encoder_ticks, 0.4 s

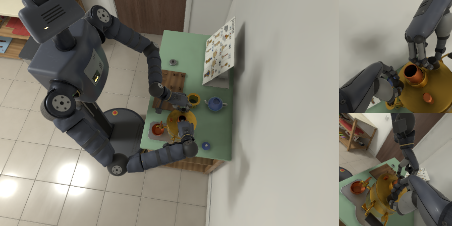R joints 51 28 -47 69 98 -85 -79, 545 -113 255, -5 20 -98, -25 95 21, 20, tips 15 30 124, 24 65 125, 6 66 125, -10 40 63, -21 39 57. L joints 42 16 -67 106 -2 -93 72, 534 11 254, 21 2 -98, -97 -10 -21, 19, tips 16 -30 123, 23 -66 125, 6 -64 124, -10 -40 63, -21 -39 57. Torso joints 826. Base. Camera 542 -484 1313, -7 40 -92, 98 19 1
2626,2366,1515,2834,3168,1076,1152,20,15,30,124,24,65,125,6,66,125,-10,40,63,-21,39,57,2530,2230,1284,3253,2028,992,2864,19,16,-30,123,23,-66,125,6,-64,124,-10,-40,63,-21,-39,57,826,0,0,2048

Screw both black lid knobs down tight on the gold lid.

2486,2491,1551,3130,2957,1385,1632,5,18,52,117,22,54,122,6,55,121,-10,40,59,-21,40,54,2595,2405,1261,3284,2321,1376,2549,5,16,-50,117,22,-53,122,6,-53,121,-10,-40,59,-21,-40,54,826,0,0,2048
